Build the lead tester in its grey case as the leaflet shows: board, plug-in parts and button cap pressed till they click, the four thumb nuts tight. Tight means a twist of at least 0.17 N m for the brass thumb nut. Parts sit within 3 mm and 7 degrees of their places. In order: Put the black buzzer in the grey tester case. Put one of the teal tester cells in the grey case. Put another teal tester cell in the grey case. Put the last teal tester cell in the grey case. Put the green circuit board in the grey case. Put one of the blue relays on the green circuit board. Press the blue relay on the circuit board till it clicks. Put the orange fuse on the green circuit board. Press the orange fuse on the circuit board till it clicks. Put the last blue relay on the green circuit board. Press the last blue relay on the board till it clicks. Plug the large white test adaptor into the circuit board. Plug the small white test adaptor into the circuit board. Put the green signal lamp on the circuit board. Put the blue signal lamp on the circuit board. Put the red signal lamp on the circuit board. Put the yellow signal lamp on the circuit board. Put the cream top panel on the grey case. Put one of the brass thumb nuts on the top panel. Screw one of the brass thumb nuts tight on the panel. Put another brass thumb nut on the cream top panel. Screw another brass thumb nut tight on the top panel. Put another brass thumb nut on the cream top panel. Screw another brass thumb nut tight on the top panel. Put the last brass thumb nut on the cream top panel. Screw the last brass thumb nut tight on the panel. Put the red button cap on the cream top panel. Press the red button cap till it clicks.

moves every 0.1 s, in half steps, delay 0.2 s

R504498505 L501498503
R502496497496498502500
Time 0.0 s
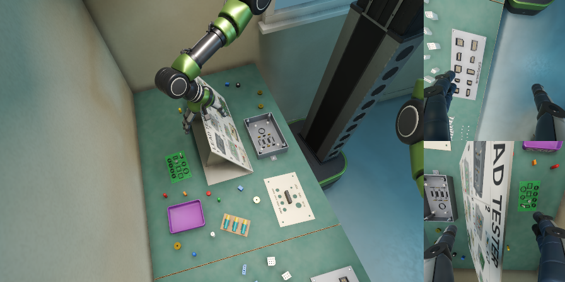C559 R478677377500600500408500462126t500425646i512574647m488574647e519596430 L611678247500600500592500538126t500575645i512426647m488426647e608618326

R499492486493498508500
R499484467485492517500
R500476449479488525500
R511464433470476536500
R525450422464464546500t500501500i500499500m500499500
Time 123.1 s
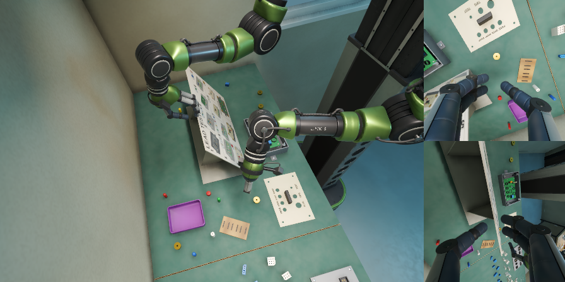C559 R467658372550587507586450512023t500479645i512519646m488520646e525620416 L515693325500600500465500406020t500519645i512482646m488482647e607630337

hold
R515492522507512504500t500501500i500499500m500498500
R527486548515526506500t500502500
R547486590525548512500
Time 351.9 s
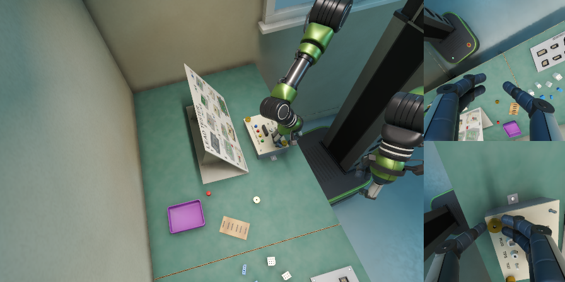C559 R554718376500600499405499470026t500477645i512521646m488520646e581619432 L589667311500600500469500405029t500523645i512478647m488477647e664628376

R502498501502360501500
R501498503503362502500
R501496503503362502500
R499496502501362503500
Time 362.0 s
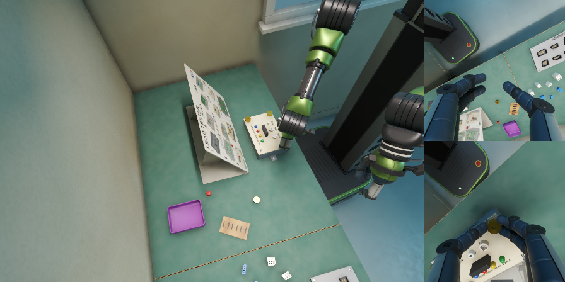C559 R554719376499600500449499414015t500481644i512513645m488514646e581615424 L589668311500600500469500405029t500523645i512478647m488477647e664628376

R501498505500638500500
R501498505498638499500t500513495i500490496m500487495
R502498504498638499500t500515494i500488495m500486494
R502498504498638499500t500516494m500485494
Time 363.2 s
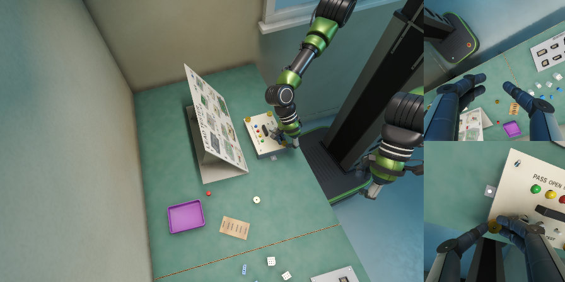C559 R554718376501600500439500580014t500482644i512512645m488514646e593627451 L589667311500600500469500405029t500523645i512478647m488477647e664628376

R506498506499526502500
R504498505500548500500
R506498506500548500500
hold
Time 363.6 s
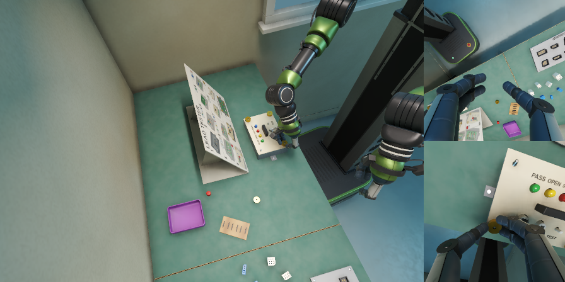C559 R554718376501600500446501584014t500482644i512511645m488514646e595628453 L589668311500600500469500405029t500523645i512478647m488477647e664628376

Ri500490495m500484493
hold
hold
Rt500508498i500495498m500492497
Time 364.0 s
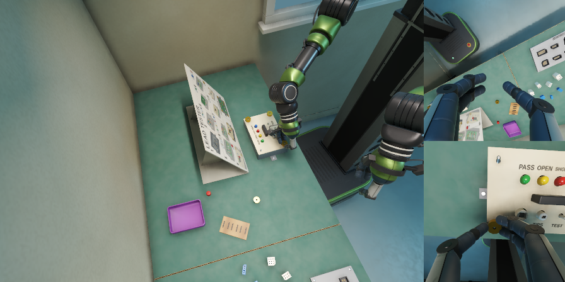C559 R554718376501600500461501592014t500482644i512511645m488514646e596628454 L589668311500600500469500405029t500523645i512478647m488477647e664628376

Rt500499500i500500501m500499500
Rt500499500i500501500m500501500
Rt500498500i500503500m500502500
R505500503t500497500i500503499m500504500
hold
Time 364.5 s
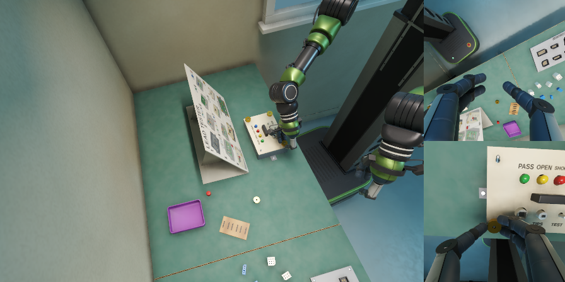C559 R554718376501600500461501592019t500479645i512515646m488516646e596628455 L589667311500600500469500405029t500523645i512478647m488477647e664628376

hold
Rt500501500
R499486502t500502500
R501462503
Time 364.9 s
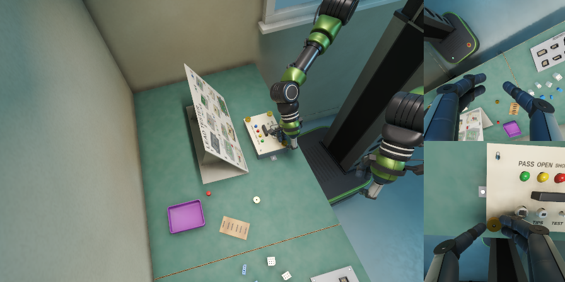C559 R554718376501600500461501592024t500477645i512517646m488519646e596628454 L589667311500600500469500405029t500523645i512478647m488477647e664628376

R494434518501504503500
R486408543501512503500i500504500m500502500
R476398576500520500500t500498500i500505501m500503500
R468398602500526500500t500498501i500505501m500503500
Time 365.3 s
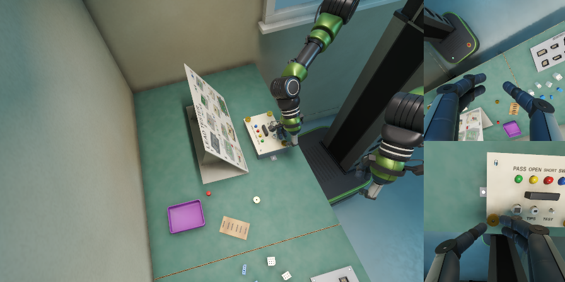C559 R553709378500600500463500593022t500479645i512517645m488520647e600629459 L589668311500600500469500405029t500523645i512478647m488477647e664628376

R461406618501530498500t500498501
R457412624502532501500t500498501i500502501
R456414625502536501500t500499500
R458416626502538501500i500501500
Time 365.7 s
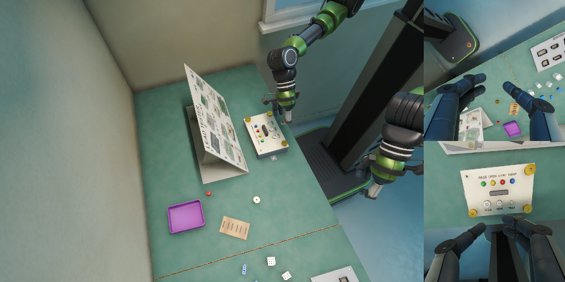C559 R547692397500600499479501598028t500477646i512522646m488522647e609630470 L589667311500600500469500405029t500523645i512478647m488477647e664628376

R457416628503540499500
R457416628503540499500
R457414628503540499500
R460414627502540501500
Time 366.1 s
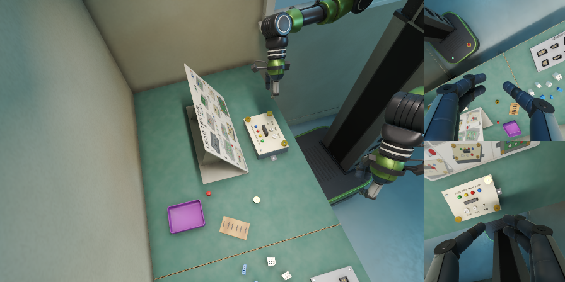C559 R539678418500600499501501600029t500476645i512523647m488523647e617629473 L589667311500600500469500405029t500523645i512478647m488477647e664628376

R458414626502538501500
R458416626502536501500
R456416625503534499500
R456416625503532499500
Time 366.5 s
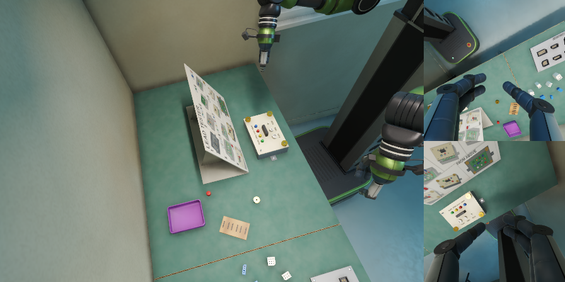C559 R532663440500600499524501597029t500476645i512523646m488523647e619629470 L589667311500600500469500405029t500523645i512478647m488477647e664628376

R461424614503526499500
R469438593503520499500
R481458563503512499500
R491478534
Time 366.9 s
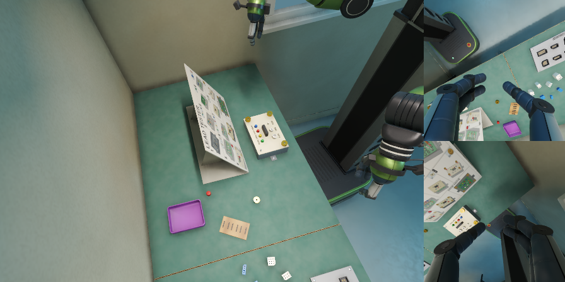C559 R526650459500600499540501592029t500476645i512523646m488523647e611630467 L589667311500600500469500405029t500523645i512478647m488477647e664628376

hold
hold
R502498501
hold
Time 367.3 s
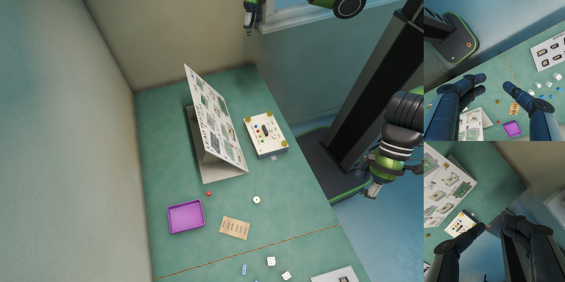C559 R524648463500600500542500591029t500476645i512523646m488523647e608630468 L589667311500600500469500405029t500523645i512478647m488477647e664628376

B504502500
B514509500
B527518500
B538525500
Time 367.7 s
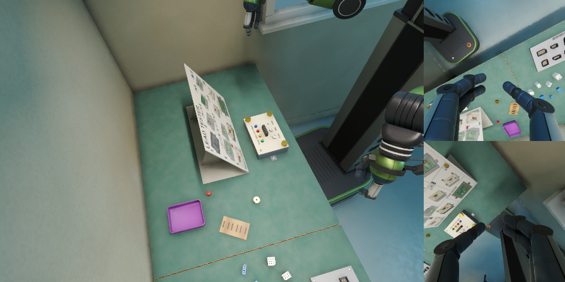C559 R523647462500600500542500591029t500476645i512523646m488523647e606630466 L588667310500600499469499405029t500523645i512478647m488477647e663628374

B542527501
B539525501
B529519501
B514509500
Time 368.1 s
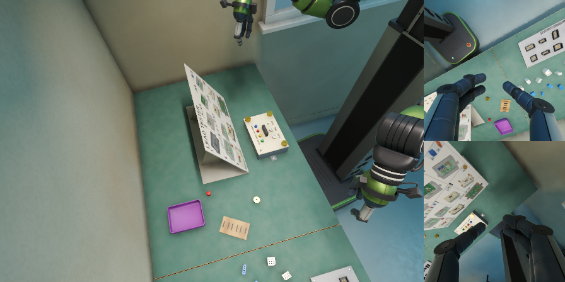C559 R511648444500600500542499591029t500476645i512523646m488523647e596630450 L576668292500600500469500405029t500523645i512478647m488477647e652628358

hold
hold
hold
hold
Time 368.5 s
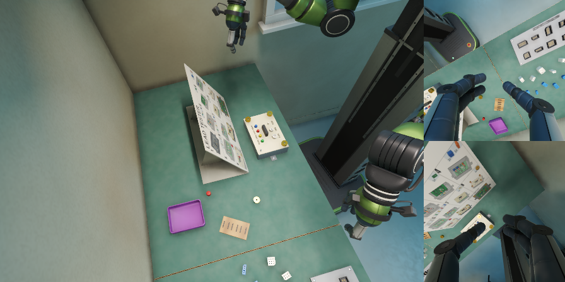C559 R510647442500600500542500591029t500476645i512523646m488523647e594630446 L575667290500600499469499405029t500523645i512478647m488477647e651628355

hold
hold
hold
hold
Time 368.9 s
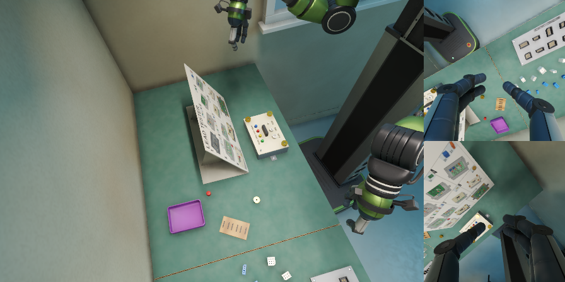C559 R509648442500600500542500591029t500476645i512523646m488523647e593630447 L574668290500600500469500405029t500523645i512478647m488477647e650628355

hold
hold
hold
hold
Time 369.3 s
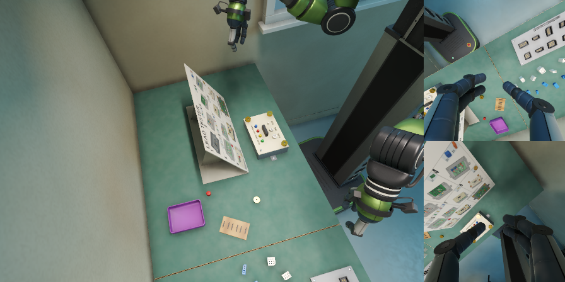C559 R510647442500600500542500591029t500476645i512523646m488523647e593630446 L575667290500600499469499405029t500523645i512478647m488477647e650628355

L488510505500484500500
L475520515500464500500
L456534527500432500500
L444542536502406501500
